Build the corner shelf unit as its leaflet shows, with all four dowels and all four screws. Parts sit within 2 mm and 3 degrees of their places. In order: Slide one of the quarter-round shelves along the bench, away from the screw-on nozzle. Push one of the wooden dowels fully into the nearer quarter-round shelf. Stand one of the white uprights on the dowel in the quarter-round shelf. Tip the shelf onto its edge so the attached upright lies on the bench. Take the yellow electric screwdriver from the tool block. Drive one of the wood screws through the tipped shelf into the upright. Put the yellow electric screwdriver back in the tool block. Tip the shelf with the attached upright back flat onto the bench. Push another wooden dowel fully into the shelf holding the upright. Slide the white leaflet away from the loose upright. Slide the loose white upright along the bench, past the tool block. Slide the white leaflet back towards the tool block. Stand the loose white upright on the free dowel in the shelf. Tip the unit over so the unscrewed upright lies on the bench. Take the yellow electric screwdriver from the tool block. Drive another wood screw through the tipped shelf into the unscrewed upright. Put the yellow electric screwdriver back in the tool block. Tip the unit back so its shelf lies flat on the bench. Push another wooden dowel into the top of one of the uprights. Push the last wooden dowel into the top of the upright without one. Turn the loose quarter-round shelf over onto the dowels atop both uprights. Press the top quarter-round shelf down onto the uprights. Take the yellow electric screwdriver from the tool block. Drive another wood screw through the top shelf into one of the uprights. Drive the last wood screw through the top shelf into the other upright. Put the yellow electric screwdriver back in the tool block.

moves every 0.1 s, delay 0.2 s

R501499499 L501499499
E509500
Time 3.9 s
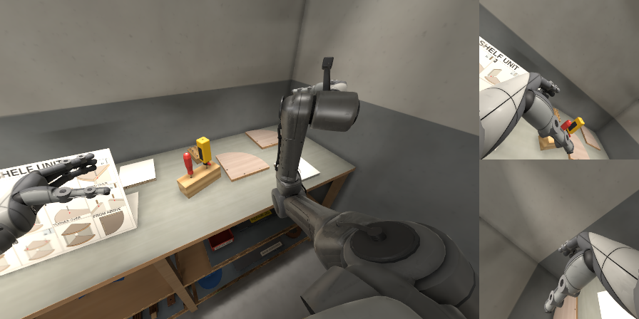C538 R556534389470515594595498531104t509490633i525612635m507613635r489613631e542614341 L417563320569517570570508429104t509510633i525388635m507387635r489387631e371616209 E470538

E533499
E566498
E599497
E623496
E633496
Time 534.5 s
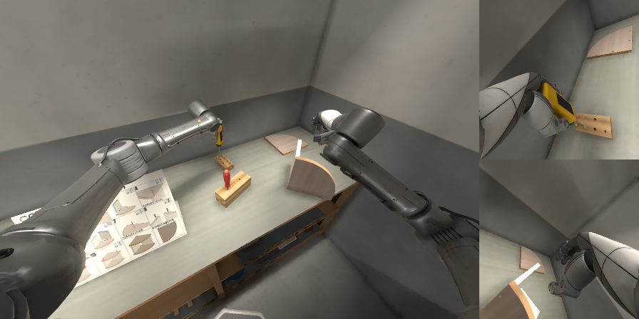C542 R574588384515590541498459591048t513519634i525583635m506583635r489584631e623598289 L469627436501600502474502403035t514475634i529426636m508423635r489436629e418577332 E504542

L499502498t516451476r500503499
L500505498t516450476r500504499
Lt516450476r500501500
L500499498t516450476r500497501
Lt516451476r500495501
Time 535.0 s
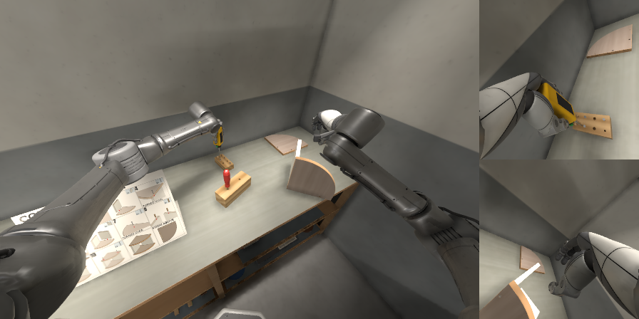C542 R574588384515590541498459591048t513519634i525583635m506583635r489584631e623598289 L469629436501600502474502403035t514475634i529426636m508423635r489435630e419578331 E504542

Lt516451476
Lt516450476r500502499
L499500498t516450476r500507498
L499502498t516450476
L500503498t516451476r500501500
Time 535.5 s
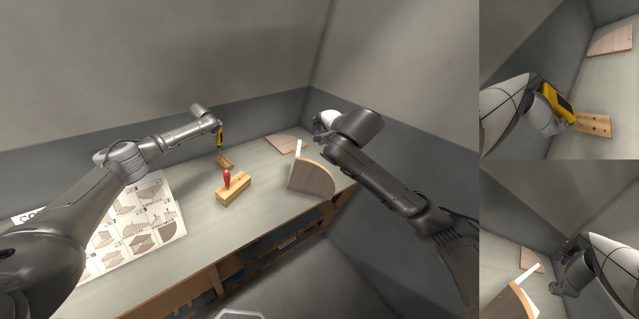C542 R574588384515590541498459591048t513519634i525583635m506583635r489584631e623598289 L469629436501600502474502403035t514475634i529426636m508423635r489434630e418578331 E504542

L500503498t516451476r500494502
L500502498t516450476
L500503498t516451476r500496501
Lt516451476r500502499
Lt516451476r500505498
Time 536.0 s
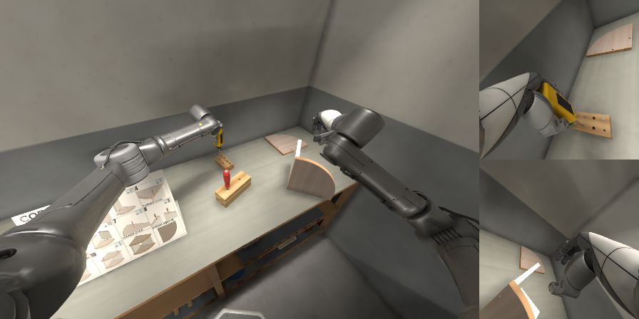C542 R574588384515590541498459591048t513519634i525583635m506583635r489584631e623598289 L469631436501600502474503403035t514475634i529426636m508423635r489431631e419579332 E504542

L499499498t516451476r500505498
L499497498t516451476r500502499
L499493498t516451476r500499501
L500487498t516451476
L500481498t516451476
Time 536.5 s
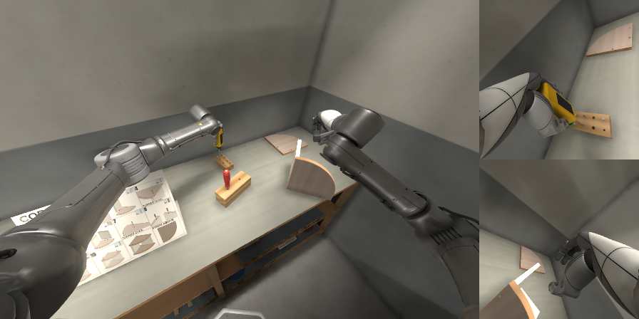C542 R574588384515590541498459591048t513519634i525583635m506583635r489584631e623598289 L469631436501600502474502403035t514475634i529426636m508423635r489436629e419579331 E504542

L499477498t516451476r500497501
L499473498t516451476r500496501
L499469498t516451476r500497500
L499465498t516451476r500501499
L500462498t516451476r500506498
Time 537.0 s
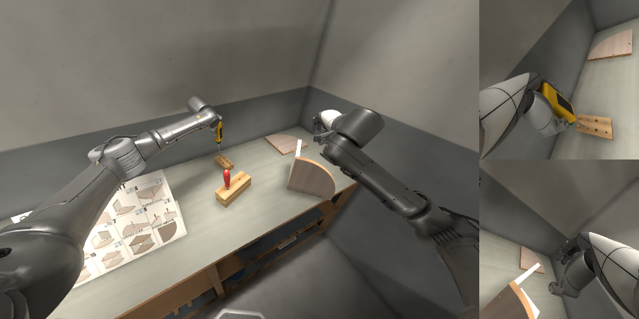C542 R574588384515590541498459591048t513519634i525583635m506583635r489584631e623598289 L469620435501600502474503403035t514475634i529426636m508423635r489431631e417575332 E504542

L500465498t516451476
L500470498t516451476
L500479498t516451476r500497501e504487503
L499486499t516451476r500494502e504489503
L499492499t516451476r500495502
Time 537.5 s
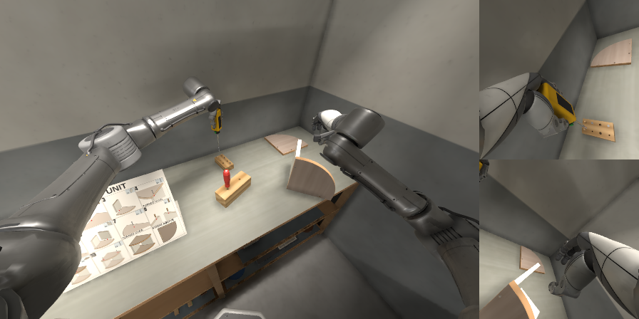C542 R574588384515590541498459591048t513519634i525583635m506583635r489584631e623598289 L469603435501600502474503403035t514475634i529426636m508423635r489436630e416565334 E504542

Lt516451476r500501500
Lt516451476r500504499
Lt516451476r500502499
Lt516451476r500498500
Lt516451476r500496501 B499494504
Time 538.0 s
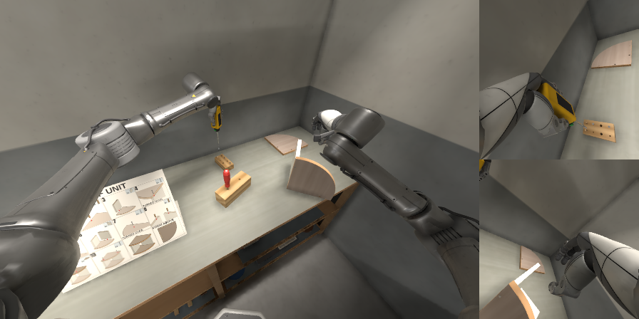C542 R574588384515590541498459591048t513519634i525583635m506583635r489584631e623598289 L469602436501600502474502403035t514475634i529426636m508423635r489434630e416564334 E504542

L499498498t516451476r501500500 B499484510
Lt515451477r500504499 B498473518
Lt515451476 B497462525
Lt515451476r500501500 B496452531
Lt515451476r500496501 B496445536
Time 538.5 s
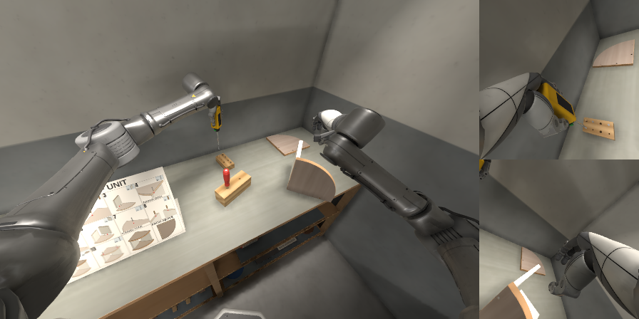C543 R575587384515590541498459591048t513519634i525583635m506583635r489584631e625598288 L470602435502600502474502403035t514475634i529426636m508423635r489435630e417564334 E504542

Lt515451476r500495501 B496440540
Lt515451477m499519493r500497501 B496436542
Lt515451477r500504499 B496433544
Lt515451476r500506498 B496433544
Lt515451476r500503499 B497436542
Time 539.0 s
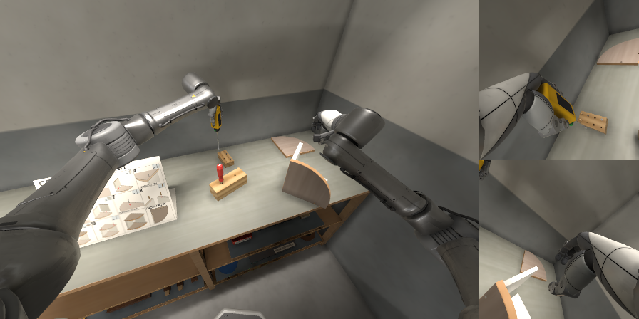C542 R574587384515590541498459591048t513519634i525583635m506583635r489584631e621598288 L469602436501600502474502403035t514475634i529426636m509423635r489431631e414564336 E504542

Lt515451476m497518493r500496501 B497441539
Lt516451476 B497447535
Lt515451477r500498501 B496454530
Lt515451477m498519493r500504499 B497463524
Lt515451476 B498474518
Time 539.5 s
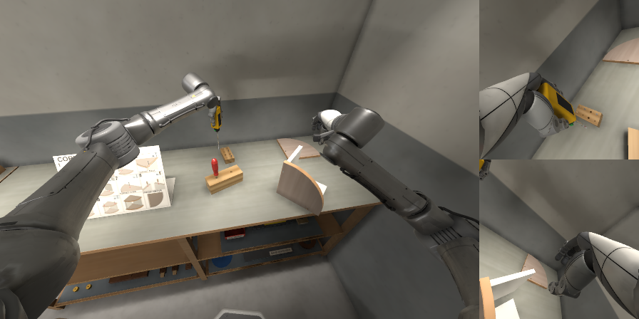C542 R574588384514590541498459591048t513519634i525583635m506583635r489584631e621598288 L469602436501600502474502403035t514475634i529426636m508422635r489432631e414564335 E504542

Lt515451476r500500499 B499486510
Lt515451476r500495501
L497499499500500499500t515451476r500496501
L498498498t515451476r500504499
Lt515451476
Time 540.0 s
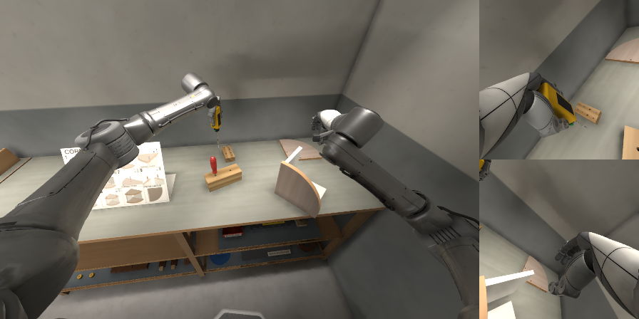C542 R573588384514590541498459591048t513519634i525583635m506583635r489584631e622598289 L468602436501600502474502403035t514475634i529426636m509422635r489432630e415564334 E504542

Lt515451476
Lt515451476r500497501
Lt515451476r500494502
Lt515451476
Lt515451476r500501500
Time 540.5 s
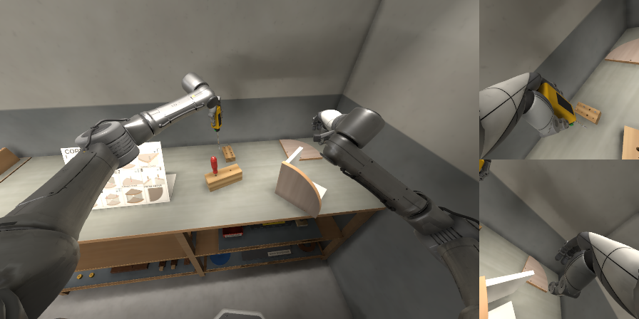C542 R574588384515590541498459591048t513519634i525583635m506583635r489584631e623598289 L469602435502600502474503403035t514475634i529426636m509422635r489435630e415564334 E504542

Lt515451476r500504499
Lt515451476 E493504
Lt515451476r500498500 E471519
Lt515451476r500495501 E440541
Lt515451476r500496501 E413559
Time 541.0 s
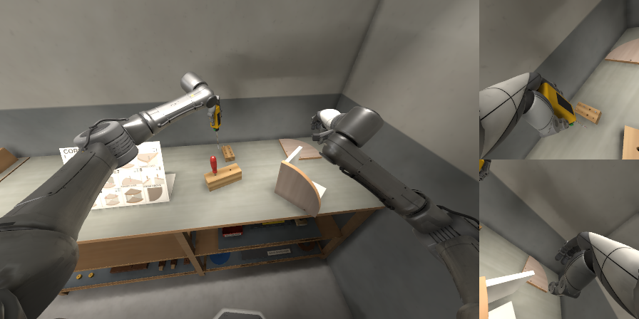C544 R569587387513590541495459591048t513519634i525583635m506583635r489584631e621598293 L462601435502600502477503403035t514475634i529426636m509422635r489435630e412564331 E502543

Lt515451476r500504499 E403565
Lt515451476r500506498 E416556
Lt515451476m498519492 E446536
Lt515451476r500497501
Lt515451476
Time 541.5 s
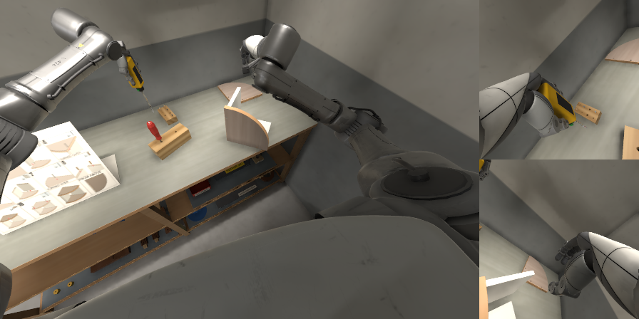C559 R502582405496590543459459582048t513519634i525583635m506583635r489584631e587593339 L385597407501600503518503402035t514475634i529426636m509422635r489436629e380559292 E479558

Lt515451476
Lt515451477r500501500
Lt515451477r500503499
Lt515451476r500502499
R501499499t500498500i500502500m500502500r500502500 L502498497500501501500t515451476r500498500
R501502500500499500500t499494500i500505500m500506500r500506500 L509501492501504504500t515451476r500498501
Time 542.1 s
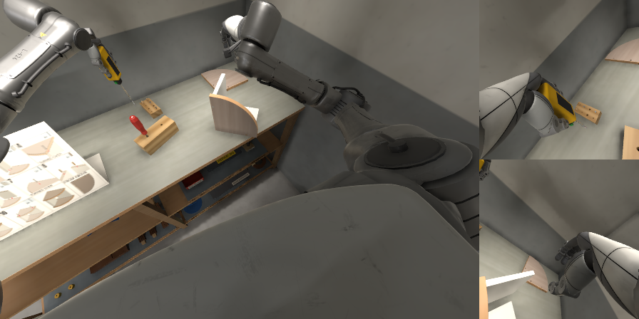C561 R492582405493590543455459579048t513519634i525583635m506583635r489584631e580592345 L375596401500600503523503403035t514475634i529426636m509422635r489434630e377558286 E476561

R502505501499498499500t499491500i500509500m500509500r500509500 L516504487502508507500t515451476r500501500
R503505501499497499500t498489500i500510501m500510501r500510500 L522507483503511510500t515451476r500504499
R503505502499497499500t498489500i500511501m500511501r500511500 L525508481503512512500t515451476r500501500
R503506502499497499500t498489500i500511500m500511500r500511500 L528510479503513513500t515451476r500497501
R504508503499497499500t498489500i499511500m500511500r500511500 L527509480503513512500t515451476r500495501
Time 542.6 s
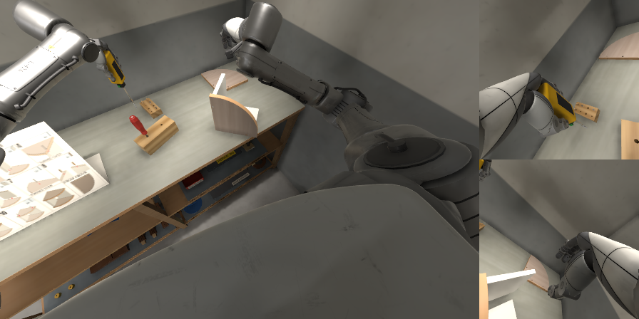C561 R493584406493591542452461578065t512510634i525592635m506592635r489593632e582593344 L381598397491599506513507401035t514475634i529426636m509422635r489435630e373561281 E476561

R505510505499496498500t498489500i499511500m500511500r500511500 L527510480502513512500t515451476r500496501
R505513506498495498500t498490499i500509499m500510500r500510500 L526510480502513513500t515451476r500502499
R505514506498494498500i500506499 L526510480502514513500t515451476r500506498
R505513506498494498500 L526510480503514512500t515451476e496506492
R505513506498494498500i500501500 L527510479503513512500t515451476r500501500
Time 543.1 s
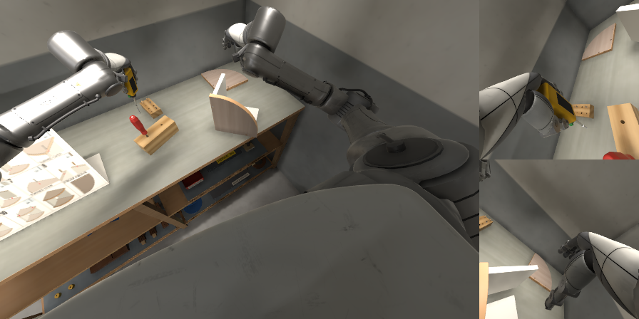C561 R494589409493592539445464576101t509492634i525610636m506609636r489610632e586592343 L394604387469594516486512402035t514475634i529426636m509422635r489431631e368568274 E476561

R505514506498494498500 L526510479502513512500t515451476r500496501
R505514506498495498500 L525511479502513512500t515451476r500495502
R505514506498495498500 L525510480503513512500t515451476r500498501
R505514506498494497500 L525511480503513512500t515451476r500503499
R506514506498494497500 L526511479503513513500t515451476r500502499
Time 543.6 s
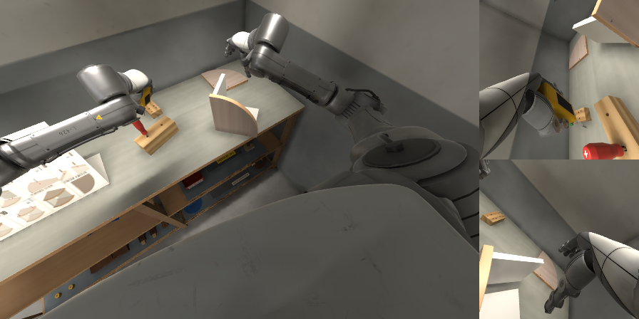C561 R497599414493594534435470570104t509490633i525612635m506612636r489613632e591591341 L409610377453582532457510410035t514475634i529426636m509422635r489433631e366573269 E476561

R506514506498494498500 L525510479503513513500t515451476r500500499
R505514507498494498500 L525511479502513512500t515451476r500499501e501505499
R505514507498494498500 L525510480502513512500t515451476r500501500e501503500
R505514507498494498500 L525510480503514513500t515451476r500503499e502505500
R505514506498494498500 L524511480503513513500t515451476r500499500e503507500
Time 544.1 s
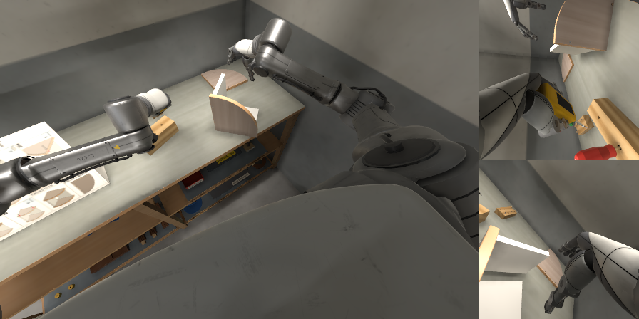C561 R500607418494596529426476563104t509490633i525612635m506612636r489613632e593589341 L422616367445568549435502424035t514475634i529426636m509422635r489434630e367577267 E476561

R505514506498494498500 L524511479503513512500t515451476r500497501
R505514506498495497500 L524511479502513512500t515451476r500498501
R505514506498495497500 L524511479502513513500t515451476r500501500
R505514506498494498500 L523511480503513513500t515451476
R505514506498494498500 L523511480503513512500t515451476r500501500
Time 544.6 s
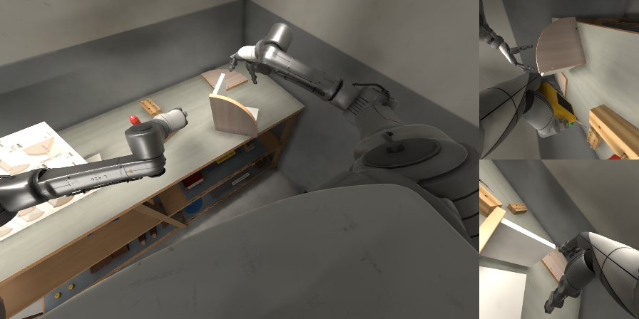C561 R502615421496597525420482557104t509490633i525612635m506612636r489613632e593587342 L434621359444553564421490440035t514475634i529426636m509422635r489433631e368581267 E476561

R504514506498494498500 L523511480503513512500t515451476r500498501e505503505
R504514506498494498500 L523510479503513513500t515451476r500497501
R505515506498495498500 L522510480502513513500t515451476r500496501
R504515506498495498500 L523511480502513512500t515451477r500498500
R504515505498495497500 L523511480503513512500t515451477r500502499
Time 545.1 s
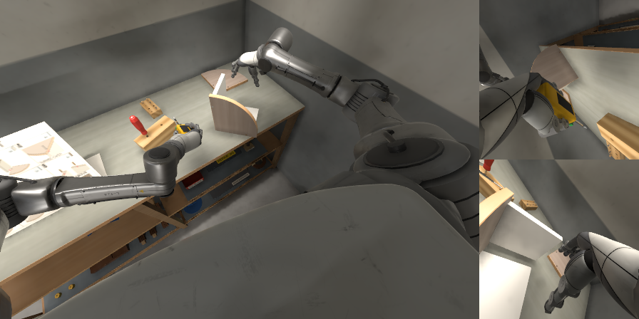C561 R505623425497598520413488548104t509490633i525612635m506612636r489613632e592585344 L447627350451535580413472459035t514475634i529426636m509422635r489433631e371584269 E476561

R504516505498495497500 L522511480503513513500t515451477r500505498
R504516505498495498500 L522510480502514513500t515451476r500506498e509500511
R503516504499496499500 L522510480502513512500t515451476r500502499e509499512
R502517502499497499500 L522510481503513512500t515451477r500498501e511500512
R502518501499497498500 L522510481503513513500t515451477r500496501e512500513
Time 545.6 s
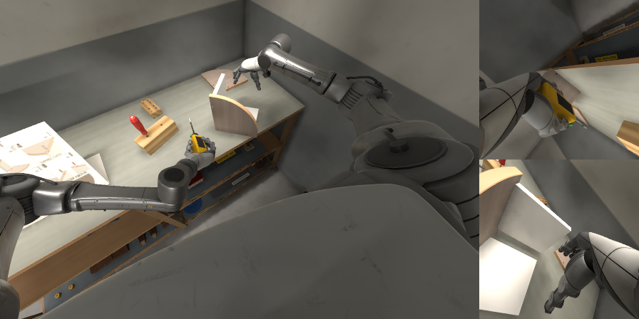C561 R508633429499599516408493540104t509490633i525612635m506612636r489613632e588584346 L460633340466521592415453479035t514475634i529426636m509422635r489435630e376587273 E476561

R502517502 L522511480503513513500t515451477r500498501e513501513
R501517502500498499500 L522511480503513513500t515451477r500501500e513500514
R501517500 L522510481502513512500t515451477r500504499
R501517500500499499500 L522509482502513512500t515451477r500501500
R501517499 L522510481503513513500t515451477r500497501
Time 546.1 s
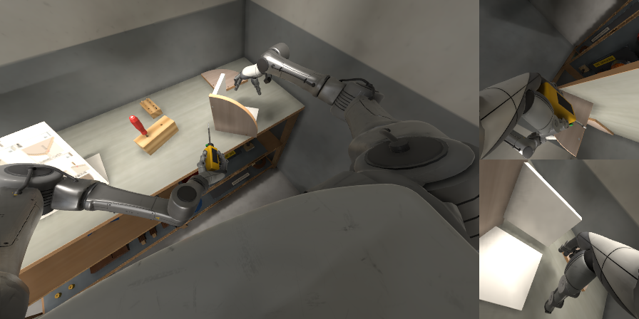C561 R509643431501599514406496535104t509490633i525612635m506612636r489613632e584587346 L473639330485509598425434495035t514475634i529426636m509422635r489433630e383588279 E476561

R499516498 L521510481503513513500t515451477r500495501
R499516498500500500500 L522512482502513513500t515451476
R500514499 L520513485502512511500t515451476r500502499e520497516
R500508499 L512508491501507506500t515451477r500506498e513497510
L504502497500503502500t515451477e504497504
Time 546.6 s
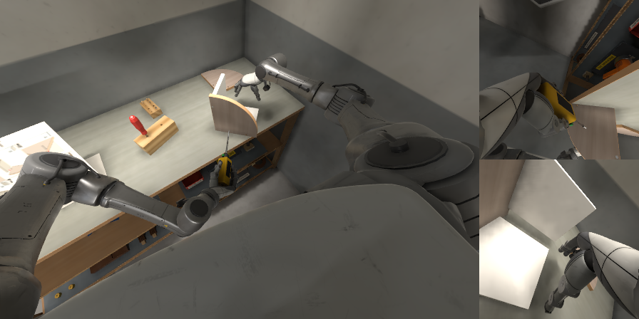C561 R509652431501599514406496534104t509490633i525612635m506612636r489613632e581591346 L486644321508504600443418508035t514475634i529426636m509422635r489431631e392590287 E476561

Lt515451477r500502500
L499498498500500500500t515451477r500497501
Lt515451476r500495502
L500499499t515451476r500495501
Lt515451477r500501500
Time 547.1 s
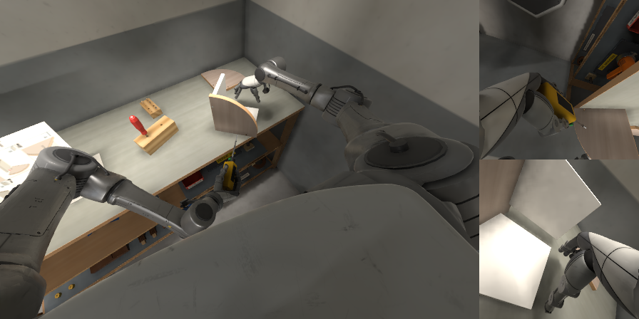C561 R509655431501599514406496534104t509490633i525612635m506612636r489613632e580592345 L489647319515503599449415510035t514475634i529426636m509422635r489436630e396589289 E476561

Lt515451477r500503499
R499498498 L498499499t515451477r500505498
Lt515451476r500499500
R499498498 Lt515451476
Lt515451477r500499501
